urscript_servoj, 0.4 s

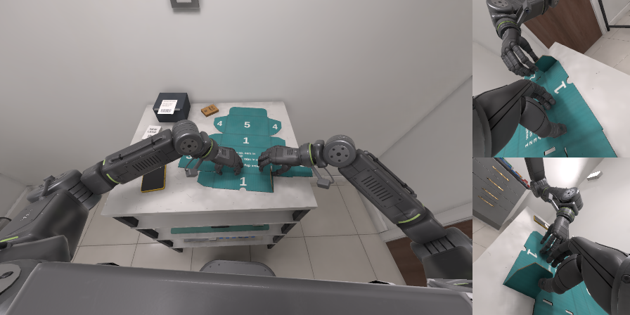R joints 25 47 -35 121 86 -58 -36, 410 -79 900, 6 33 -94, 18 92 34, 30, tips 13 17 105, 18 59 105, 3 60 105, -10 60 102, -23 62 92. L joints 46 41 -60 117 70 -65 -22, 419 44 866, 8 0 -100, -11 99 -1, 38, tips 14 -11 105, 18 -62 106, 3 -60 105, -10 -60 102, -23 -62 92. Torso joints 697. Base. Camera 122 3 1358, 59 3 -81, 6 -100 0
servoj([0.4388, 0.8187, -0.6122, 2.1040, 1.4954, -1.0156, -0.6212]) # right
rq_move(160) # right
set_thumb([0.013, 0.017, 0.105]) # right
set_index([0.018, 0.059, 0.105]) # right
set_middle([0.003, 0.060, 0.105]) # right
set_ring([-0.010, 0.060, 0.102]) # right
set_little([-0.023, 0.062, 0.092]) # right
servoj([0.8034, 0.7109, -1.0470, 2.0377, 1.2182, -1.1372, -0.3850]) # left
rq_move(136) # left
set_thumb([0.014, -0.011, 0.105]) # left
set_index([0.018, -0.062, 0.106]) # left
set_middle([0.003, -0.060, 0.105]) # left
set_ring([-0.010, -0.060, 0.102]) # left
set_little([-0.023, -0.062, 0.092]) # left
set_torso([0.697])
set_base([0.000, 0.000, 0.0000])

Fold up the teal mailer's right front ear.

servoj([0.4452, 0.7215, -0.6921, 2.0599, 1.3818, -0.9860, -0.5955]) # right
rq_move(172) # right
set_thumb([0.012, 0.021, 0.104]) # right
set_index([0.018, 0.060, 0.105]) # right
set_middle([0.003, 0.059, 0.105]) # right
servoj([0.7899, 0.7080, -1.0545, 2.0135, 1.2132, -1.1197, -0.4081]) # left
rq_move(186) # left
set_thumb([0.012, -0.023, 0.104]) # left
set_torso([0.696])
set_base([0.000, 0.000, -0.0001])
